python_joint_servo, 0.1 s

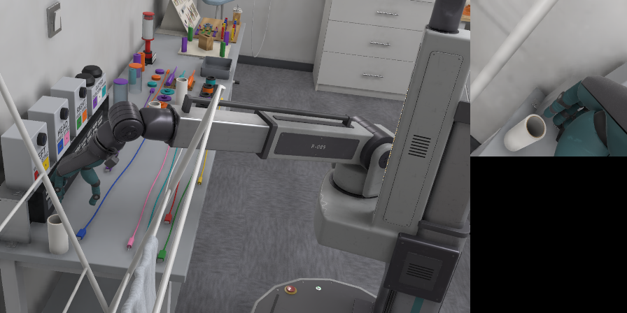R joints -42 102 218 -15 -68 25, 655 510 155, 0 -1 -100, 95 32 0, 60, tips 15 10 122, 21 85 123, 4 85 123, -12 86 119, -28 86 105. Torso joints 494. Base. Camera 61 1417 874, 22 -85 -48, -95 -30 10
arm.servo_j([-0.738, 1.776, 0.218, -0.266, -1.185, 0.433])
arm.gripper.move(0.060)
arm.move_thumb(0.015, 0.010, 0.122)
arm.move_index(0.021, 0.085, 0.123)
arm.move_middle(0.004, 0.085, 0.123)
arm.move_ring(-0.012, 0.086, 0.119)
arm.move_little(-0.028, 0.086, 0.105)
torso.move(0.494)
base.move(0.000, 0.000, 0.000)

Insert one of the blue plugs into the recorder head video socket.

arm.servo_j([-0.731, 1.782, 0.206, -0.280, -1.180, 0.499])
